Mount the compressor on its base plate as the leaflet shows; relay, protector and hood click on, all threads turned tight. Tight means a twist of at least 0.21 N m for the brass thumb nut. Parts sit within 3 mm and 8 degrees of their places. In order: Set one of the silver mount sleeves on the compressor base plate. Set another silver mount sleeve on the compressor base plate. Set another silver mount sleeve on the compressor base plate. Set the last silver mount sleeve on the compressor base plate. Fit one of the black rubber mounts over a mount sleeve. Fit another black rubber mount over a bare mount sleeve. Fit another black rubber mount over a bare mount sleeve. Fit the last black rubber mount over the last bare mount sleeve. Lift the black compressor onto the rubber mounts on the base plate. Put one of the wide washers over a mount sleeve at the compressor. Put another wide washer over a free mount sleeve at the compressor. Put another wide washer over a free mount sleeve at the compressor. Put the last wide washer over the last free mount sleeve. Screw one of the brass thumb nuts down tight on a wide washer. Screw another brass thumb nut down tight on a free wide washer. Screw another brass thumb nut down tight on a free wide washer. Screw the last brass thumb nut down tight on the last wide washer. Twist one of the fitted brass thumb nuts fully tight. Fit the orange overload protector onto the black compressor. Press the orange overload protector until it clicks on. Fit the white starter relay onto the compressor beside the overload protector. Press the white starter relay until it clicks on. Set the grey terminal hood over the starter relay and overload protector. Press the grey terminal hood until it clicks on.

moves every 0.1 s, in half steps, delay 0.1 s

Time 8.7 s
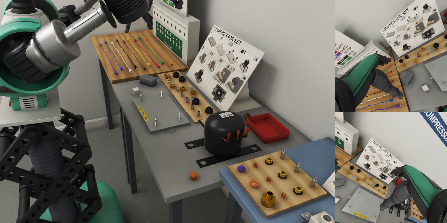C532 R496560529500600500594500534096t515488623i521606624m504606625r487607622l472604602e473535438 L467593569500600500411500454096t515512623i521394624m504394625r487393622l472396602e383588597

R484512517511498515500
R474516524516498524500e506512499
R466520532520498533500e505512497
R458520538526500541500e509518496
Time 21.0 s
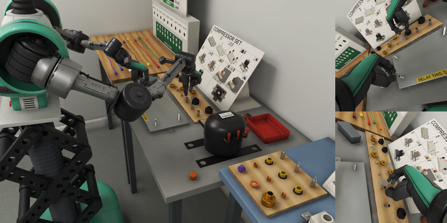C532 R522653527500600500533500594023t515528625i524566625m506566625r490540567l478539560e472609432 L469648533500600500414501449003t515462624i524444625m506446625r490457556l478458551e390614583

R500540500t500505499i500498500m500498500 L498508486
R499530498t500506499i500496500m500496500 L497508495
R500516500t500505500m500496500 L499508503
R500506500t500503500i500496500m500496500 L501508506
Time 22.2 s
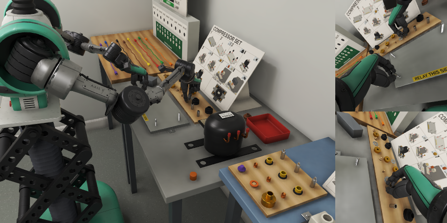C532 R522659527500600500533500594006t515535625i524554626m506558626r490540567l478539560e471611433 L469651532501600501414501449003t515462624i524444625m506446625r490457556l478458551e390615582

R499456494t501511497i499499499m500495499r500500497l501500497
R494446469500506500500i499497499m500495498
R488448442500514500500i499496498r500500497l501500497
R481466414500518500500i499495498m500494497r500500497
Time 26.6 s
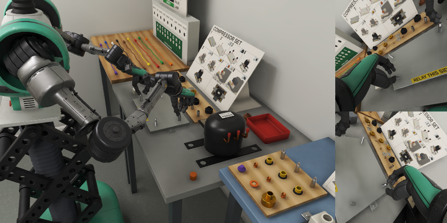C532 R513652487503600500557498582016t515532624i524562625m506563625r490542558l478542553e462611392 L472652531501600501412501453016t514468624i524437625m507438626r490458557l478459552e390616581

R520490453r501497504 L585490473500532500500r500501503l501502506e554490483
R511498472r501498503l501500502 L589500473500536500500t501501500r500500502
Rr500499503l500500502 L589500473500536500500r500500502l500500503
Rl500500501 L589498473497536499500r500500502l500500502
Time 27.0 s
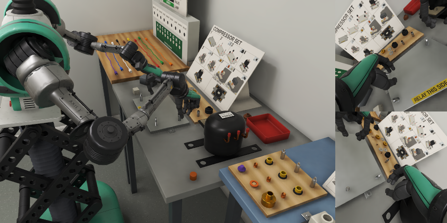C532 R516650479500600500557500582017t516531624i524563625m506563625r491539563l478540558e461607386 L489650525500600501403500475022t515471624i524434625m507434626r490459562l479461558e402614578

L591498472497536499500r500500502
Rr500501501l501499501 L591500472499536498500r500500502
Rr500501501 L591500472499536498500
Rr500501501 L589500473499534498500r500501501
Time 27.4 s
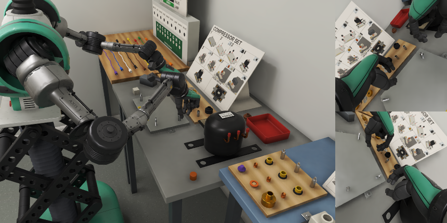C532 R516650479500600500557500582017t516531624i524563625m506563625r490540565l479539559e461607386 L508650519499600500400499501023t515472624i524434625m507434626r490459565l478461559e413611571

R500500500 L585500475499532498500r500501501
Rr500500501 L569500478499528498500
L550498485499520498500
L528498493499510498500
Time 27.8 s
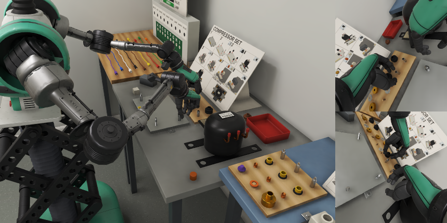C532 R516650479500600500557500582017t516531624i524563625m506563625r490540566l479539560e461607386 L524650514499600500402499522023t515472624i524434625m507434626r490460566l478461559e425606561

hold
L500500500
hold
hold
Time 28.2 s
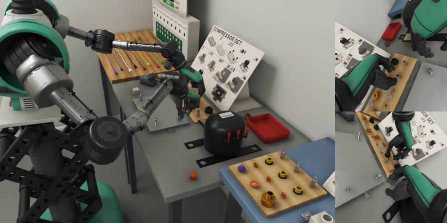C532 R516650479500600500557500582017t516531624i524563625m506563625r490540566l479539560e461607386 L526649514500600500403500525023t515472624i524434625m507434626r490460566l478461559e427605559

hold
hold
L500518500
L501536502
L499546503e497508495
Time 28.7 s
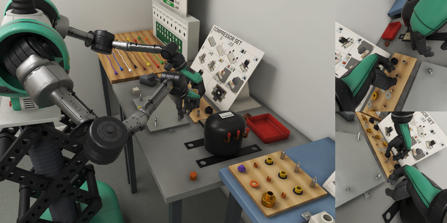C532 R516650479500600500557500582017t516531624i524563625m506563625r490540566l479539560e461607386 L526652514500600500403500524023t515472624i524434625m507434626r490460566l478461559e427606559

L498542501502502499500t500498500i499502500m500504499
L500530500t500496500i499504500m500506499
L499518498500500500500i500504500m500505500
Lt500496500i500504500m500504500
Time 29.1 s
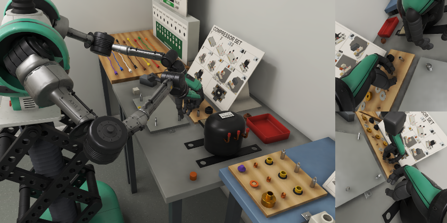C532 R516650479500600500557500582017t516531624i524563625m506563625r490540566l479539560e461607386 L526659514500600500403500525017t515469624i523437625m507438625r490460566l478461559e426607557

Lt500497500i500504500m500504500
Lt500497500i500504500m500505500
Lt500497500i500505500m500505500
Lt500497500i500505500m500505500
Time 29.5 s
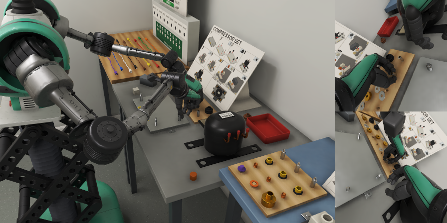C532 R516650479500600500557500582017t516531624i524563625m506563625r490540566l479539560e461607386 L526660514500600500403500525008t515466624i524441625m507443625r490460566l478461559e426608557

Lt500496500i499500500m500499500
L498494501t500498500i500499499
L498488501t500497499i499504499m499503499
L500472500t500493497i499508498m499507497r500500498l501500498
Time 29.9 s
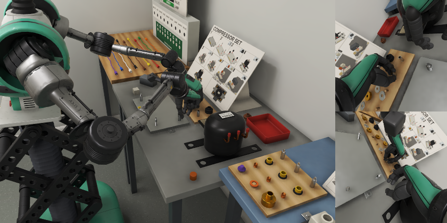C532 R516650479500600500557500582017t516531624i524563625m506563625r490540566l479539560e461607386 L526659514500600500403500525006t515463624i524442625m506443626r490460566l478461559e426607557

R500498500500502500500t499497500i500503500m500503500 L496460502t501490496i499509497m499509496r500500497
R505498506500508500500 L483448515t501493498i499505498m500504498l501499497
R511498515500518500500 L465446532m500501500r500500497
R516500524500528500500t500499500 L445462551t501493498i498506498r500500497l500500498
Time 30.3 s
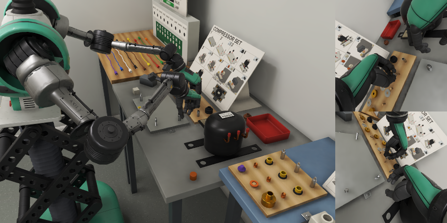C532 R517650480500600500560500580022t515528624i524565625m506566625r490540566l479539560e461607386 L524651516500600500403500525002t515463624i524443625m506449624r490460563l479460556e426606560

R520500528500536500500 L432486561t501492497r500500497l500500498
R524498531500540500500 L426500569t501491497i498508498m500502500r500500497l500500498
R524498533500540500500 L424502568t501491497i498508497m500502499l500499498e426498569
R524498533500540500500 L424500568t501491497i498509497m500503499r500499497l500499498
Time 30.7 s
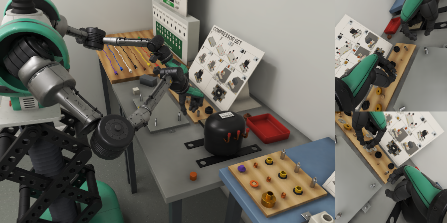C532 R521650486500600500578500562023t515528624i524566625m506566625r490540566l479539560e463611394 L510647529501600500403501525002t515462623i524443626m506448625r490460559l479460554e414607574

R524498531499540498500 L428500563t501490497l500499498
R524498531499540498500 L441502553l500499498
R524498531499540498500 L456502539r499499499
R524500531500540500500 L478500519
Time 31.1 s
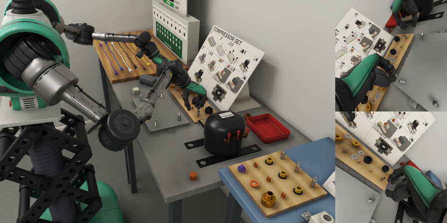C532 R526649492500600500593500537023t515528624i524566625m506566625r490540566l479539560e466614405 L496647541501600500403501525001t515462624i524443626m506448625r490459557l478459551e399605585

R525500530500538500500e513498560 L492500506
R521500525500532500500 Li498509497r500498499
R515498517499524498500
R506498508499512498500
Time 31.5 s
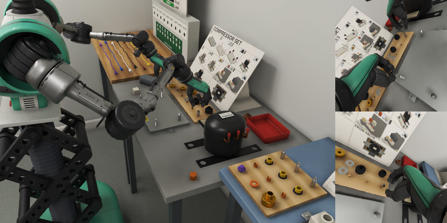C532 R531650498499600500599501513023t515528624i524566625m506566625r490540566l479539560e468614418 L495647542500600500403500525001t515462624i524443626m506448625r490457556l478458551e396604587

R502498504
hold
R500500500500500500500
hold
hold
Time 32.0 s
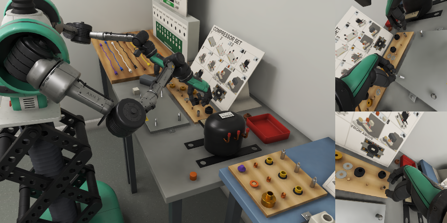C532 R532649499500600500600500509023t515528624i524566625m506566625r490540566l479539560e469614421 L495647542500600500403500525001t515462624i524443626m506448625r490457556l478458551e396604587

hold
R498518501 L494500496
R499536503 L488502493497500499500
R499546503 L485506492
R499540503t500502500i500498500m500497500 L488508494499500498500i498510496m500501499
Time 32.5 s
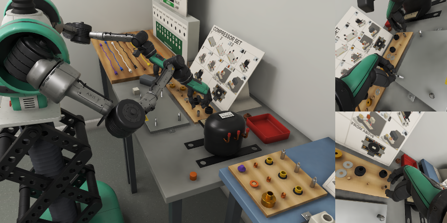C532 R531653499500600500600500509023t515528624i524566625m506566625r490540566l479539560e468615421 L493648541500600500403500525001t515462624i524443626m506448625r490457556l478458551e395605587

R498530501t500505500i500496500m500495500 L495510498
R499518498m500495500 L501510502
Rt500504500i500496500m500495500 L504508503
R500502500t500504500i500496500m500495500 L504506503
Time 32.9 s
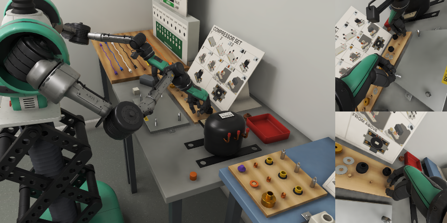C532 R531660499500600500600500510015t515532624i524562625m506562625r490540566l479539560e466617421 L492650541501600499403501525001t515462624i524444626m506448624r490457556l478458551e394605588

R500500500i500496500m500495500 L503506501t501494498i498507497m501500500
Rt500504500i500495500m500495500 L500506500
Rt500504500i500495500m500500499 Li498508497
Rt500499500i500495500 Lm500500501
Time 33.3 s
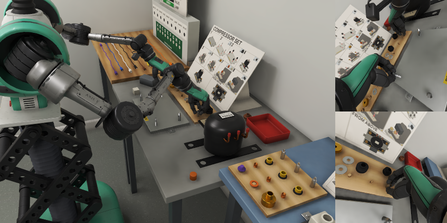C532 R531660499500600500600500510007t515535624i524558625m507557626r490540566l479539560e466617421 L493651541501600499403501525002t514463624i524444625m506447625r490457556l478458551e394606587

R500494500t500499500i500495500
R500486500t500504499i499499499m500497499
R500470500t501509498i499498499m499495499r500501498l500500498 Lt502492498
R496456495t501511497i499498498r500500497 Lm500501499
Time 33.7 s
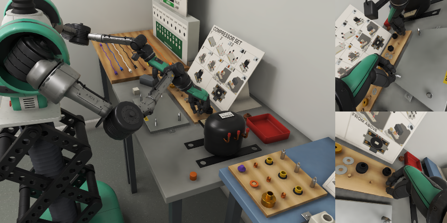C532 R531659499500600500600500510005t515535625i524553626m507558625r490540566l479539560e466617421 L493651541501600499403501525002t514463624i524444625m506447626r490457556l478458551e394606587

R477446480t501509497i499496498m500495498r500500497l501500497
R454448464500498500500m500494497r500500497e500494449
R431466449500494500500t500508498i499496499m500493497r500500497l501501497
R417486442501494502500t500509497i499496499r500500497 L499498498
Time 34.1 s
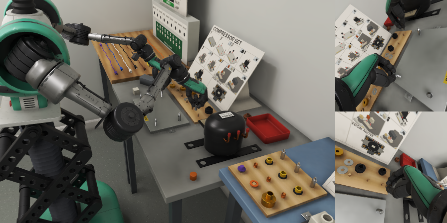C532 R527649496501600500599499510002t516538624i524553625m506557625r490540563l479539557e467616416 L493651541501600499403501525002t515463624i524444625m506447625r490457556l478458551e394606587

R405498446501494502500t500511497m500493497r500500497l500500498
R400500457499494503500i499495498r500500497l500500498
R396502468498494501500t499511496l500500498
R398502476498494501500i499496498r500501498l500501498e473504457
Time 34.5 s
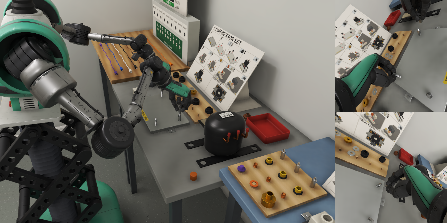C532 R509647485501600501599499514002t516538624i524553625m507557625r490540559l479540554e461618401 L493651541501600499403501525002t515463624i524444625m506447625r490457556l478458551e394606587

R414500483e481502469
R436500491499496503500
R464502495i499497499m499492496r499501499l500501499
hold
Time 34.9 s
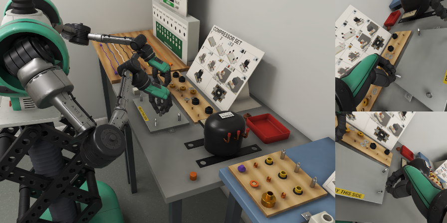C532 R491647482501600500598499518002t515538624i524552624m507557625r491541557l479540552e456619394 L493651541501600499403501525002t515463624i524444625m506447625r490457556l478458551e394606587

hold
Rr500501499l500501499
hold
hold
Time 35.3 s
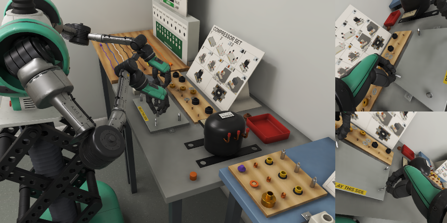C532 R489647481500600500598500518001t515538624i524553625m506557625r490542556l478542551e456619394 L493651541501600499403501525002t515463624i524444625m506447625r490457556l478458551e394606587

hold
R494500505 L500514500
R486502509499500498500 L498530501
R486506509 L497540499
R489508505499500498500 L497536499t502494498i499506498
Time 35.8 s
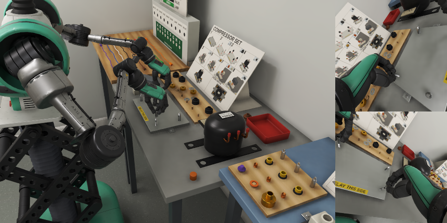C532 R488648482501600499598500518001t515538624i524553625m506557625r490542556l478542551e456620394 L493655541501600499403501525002t515463624i524444625m506447625r490457556l478458551e393607587

R496508502 L499522498t501498499i500502499
R499508498 L500510500t500501500i500499500m500499500
R503508496t498510497i499497499m500492496r500501500 Lt500501500m500498500
R503508496 L500498500t500502500i499498500m500497500
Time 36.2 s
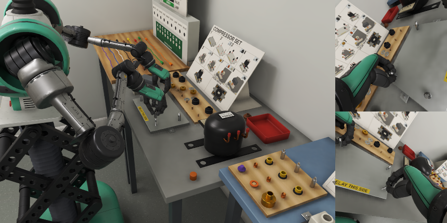C532 R487650483501600499598499518001t515538624i524553625m506557625r490542556l478542551e455620395 L492659541501600499403501525004t515464624i524442626m506447625r490457556l478458551e393608586

R504508498 L500480500t500502500i499498500m500496500
R500506500 L503460505t500502500i500498500
L511452532t500507500i500493499m500489500r500501502l500501502
L521458563500498500500t500513501i500488500m500485501r500502506l501502505
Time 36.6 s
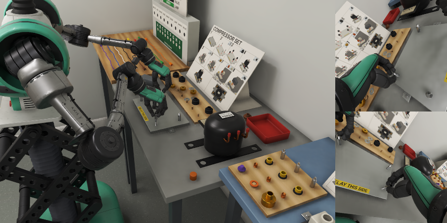C532 R488651482501600499598499518002t515538624i524553625m506557625r490543556l478542551e455620394 L493654542501600499403501525010t515466624i524440626m506443625r490457556l478458551e393607587

L529474588501496502500t500517500i500484500m500482501r500501504l500501504
L533490597501496502500t500512500i500489500r500503504l500501502e507476510
L535498601500496500500r500502504l500500502
L535498601500494500500
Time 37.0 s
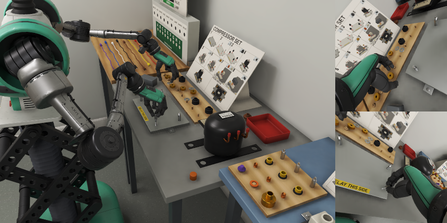C532 R487651482501600499598499518002t515538624i524553625m506557625r490543556l478542551e455620394 L499650560500600499403500523043t515482624i524424625m506424626r490460561l478460555e394603589

Rt499511496i499498500m499491496 L534498599
L534498599502496499500r500500502l500500502
L534498599502494499500
L531500596r500499501
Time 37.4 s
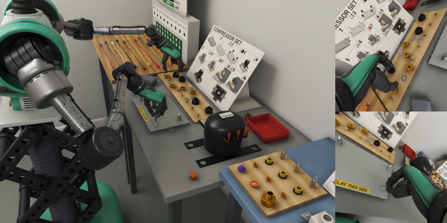C532 R487651482501600499598499518002t515538624i523553625m505557625r490543556l478542551e455620394 L506650581500600499402500519045t515483624i524423625m506423626r490461565l478460558e398600588

L526498578502496499500r500499501l501500501
L518500556
L509500529
L503498512l500501501
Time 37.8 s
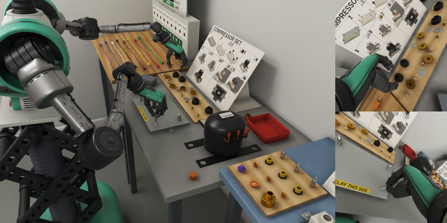C532 R487651482501600499598499518001t515538624i523553625m505557625r490543556l478542551e455620394 L511650596500600500401500517045t515484624i524423625m506423626r490460566l479460559e405599586

hold
hold
hold
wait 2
R500514500t498510496i500497498m500491495 L496522497
